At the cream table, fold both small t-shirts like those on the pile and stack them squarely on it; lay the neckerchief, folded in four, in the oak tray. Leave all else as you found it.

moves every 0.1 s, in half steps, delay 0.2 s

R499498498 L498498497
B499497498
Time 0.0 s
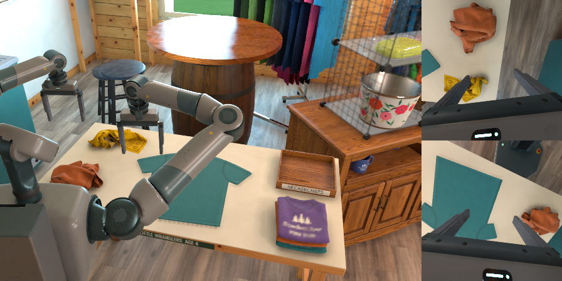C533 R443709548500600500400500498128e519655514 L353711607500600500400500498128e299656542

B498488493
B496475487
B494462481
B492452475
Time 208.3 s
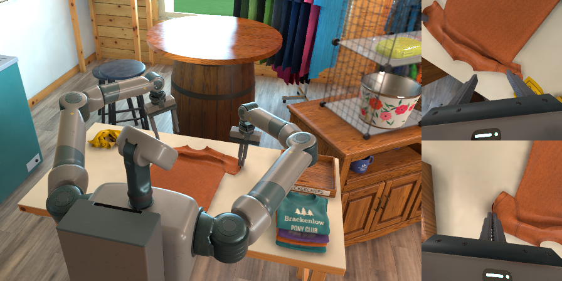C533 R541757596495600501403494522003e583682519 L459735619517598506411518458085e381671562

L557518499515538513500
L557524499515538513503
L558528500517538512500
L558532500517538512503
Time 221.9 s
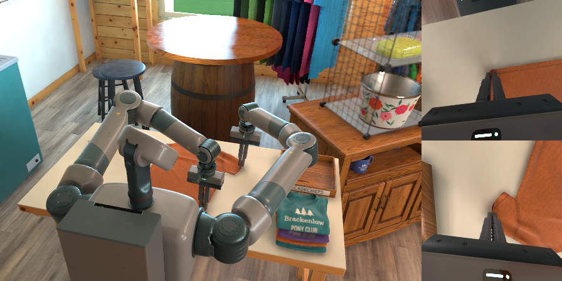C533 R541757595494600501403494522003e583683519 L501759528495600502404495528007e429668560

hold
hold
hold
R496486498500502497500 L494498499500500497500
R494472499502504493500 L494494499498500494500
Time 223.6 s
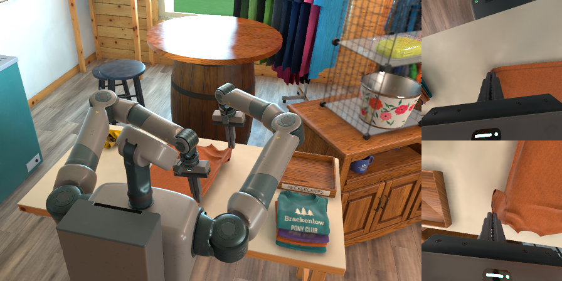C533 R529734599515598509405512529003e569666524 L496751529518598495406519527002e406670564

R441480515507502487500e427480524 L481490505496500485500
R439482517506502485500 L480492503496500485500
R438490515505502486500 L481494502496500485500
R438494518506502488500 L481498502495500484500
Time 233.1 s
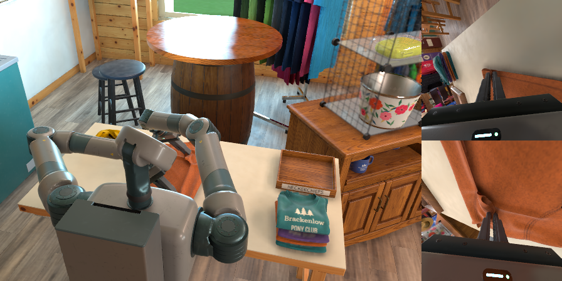C533 R482755614559578523423545545008e500683539 L478756534568571481432571520007e348703553

R502492499500500500507 L502494499500500500511
R502492496
R499492498 L499500498
R494490499500500503500 L496498498
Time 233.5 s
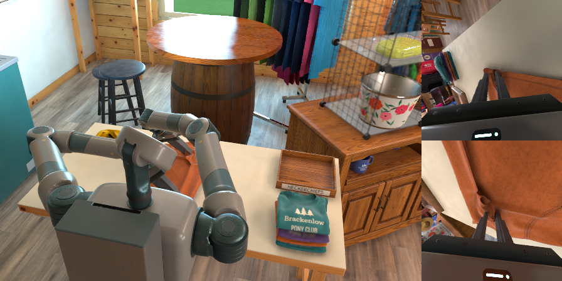C533 R482754614559578523423545545022e500683539 L478755534568570480432571520020e348703553

R489486499501498504500 L490496500e485490494
R486480498501498504500 L481492505
R486476495501496504500 L472488506
R491470495502496506500 L465482510
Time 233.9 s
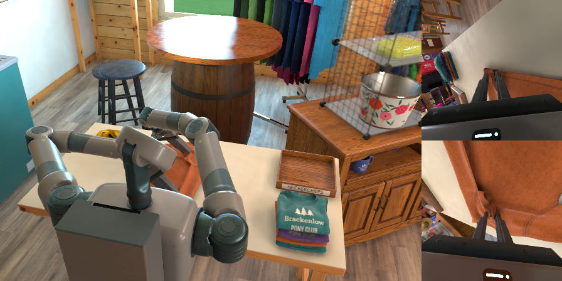C533 R480753614558578523422544545022e499682538 L477755534568570480432571520020e347702552

R498466491500496510500 L457478513501500504500
R510458487496496518500 L449472516504500512500
R524452482493494523504 L439462522506500521504
R537442476491492527500 L426454529507500525500
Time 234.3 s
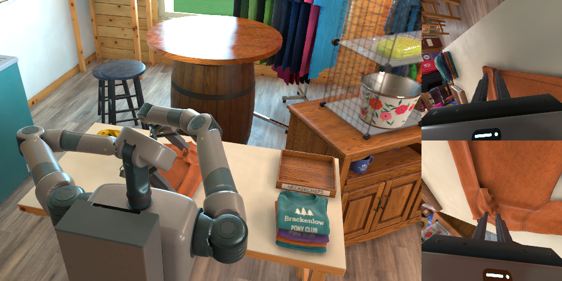C533 R479748614554581525419540543022e501678538 L470752536567571481431570520020e341700549

R547436469491490527500 L415446538506500528503e468444472
R550432464490490530500 L409442545506500528500e465444469
R548438460490492530503 L410440550508500527500
R542448460490492530500 L414446552509500528500
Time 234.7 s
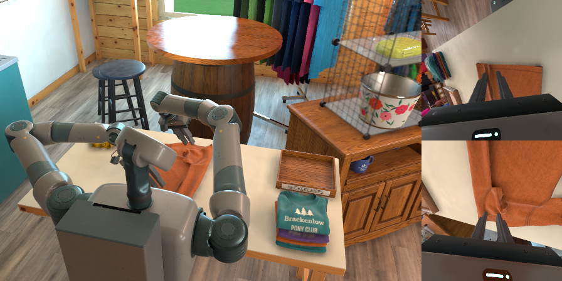C533 R485738610539589523412529537026e518668537 L456744542556581484422559522027e335693544

R527462456490494526500 L422454556508500527504
R508472451489494521500 L429464562507500525500
R488482439486496518503 L439470575506500524500e511474504
R473488422487498515500 L444474591504500522500e520474512
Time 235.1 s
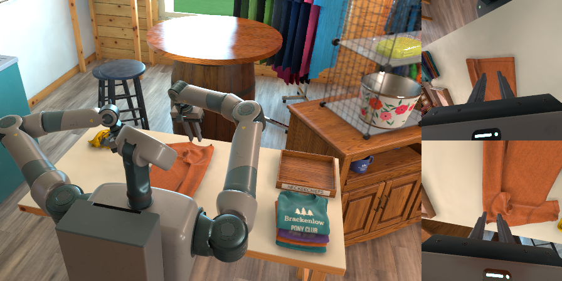C533 R491730603522596520406515531029e538662533 L442735552543589488414545525031e331684539

R462490405485500514500 L451476609506500521504e532474521
R454492392487500513500e521486488 L456478623506500521500
R446492385487500513500e517486489 L464480629508500519500
R441494381487500513500e511488491 L470482632508500519500
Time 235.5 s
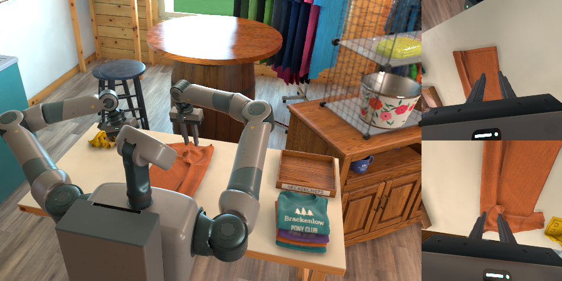C533 R486728589513598513405509529032e546660531 L432731568532594490410534526035e333680540

R439494385485500514503e505494496 L478484628508500519504
R439496393485498514500e497498500 L488488621508500519500
R439496408486498511500 L498492608508498519500
R441500424489500509500 L508498592508498517500
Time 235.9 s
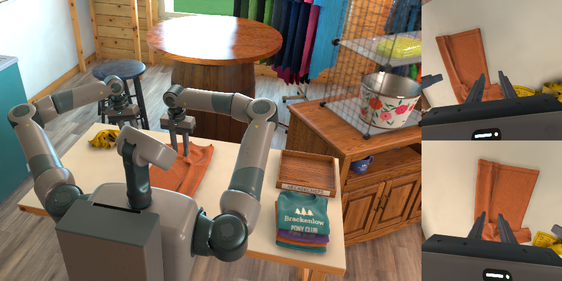C533 R476727570505600506404503528035e549657529 L426728591522597493407523527039e342677546

R439508438 L514508580505498514500
R437518448496500501500 L515518572505500509500
R432530454 L517530568503500508500
R427540461498500497500 L518540562505500506500
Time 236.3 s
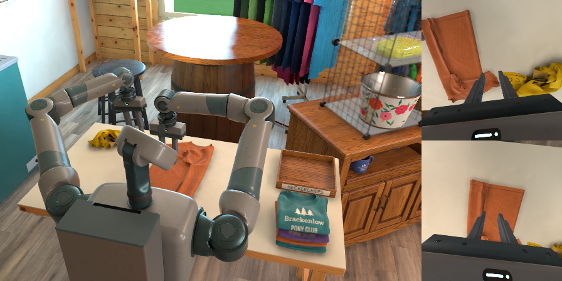C533 R465727557501600500404501528035e546656529 L427728607513599495405514527039e354674553

R420552466 L520552558505500506500
R417560471499500498500e413526522 L522560554505500506500
R413566476499500498500 L522568551505500506503
R410572481499500498500 L523574546505500506500
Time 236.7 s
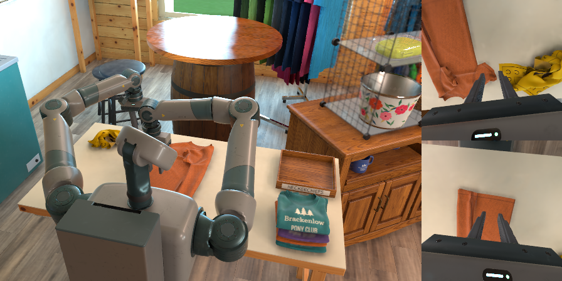C533 R452735550503600499404503528035e534658532 L430735618510599496405510528039e364677558

R417570488500500497500 L521570537
R429558494 L518560527502500503500
R453538498 L512540516502498503500e529518511
R476518498 L508520507
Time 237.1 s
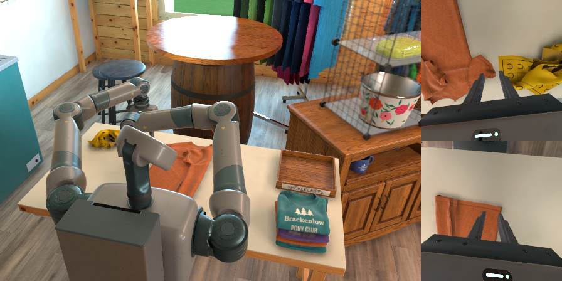C533 R436748548505600498404505528035e517664536 L434748626506600498404507528042e373683563

hold
R500500497
hold
hold
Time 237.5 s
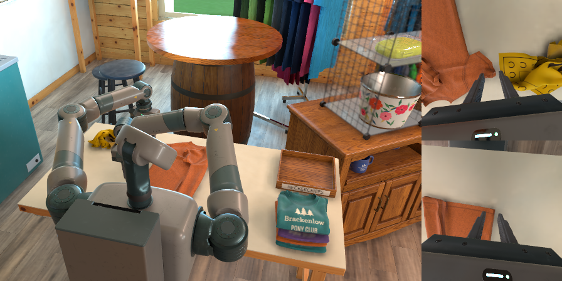C533 R432751548505600498404505528035e511667537 L435752628505600498404505527042e376685564

hold
hold
L502494496
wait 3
R503506498 L502504493500502500496
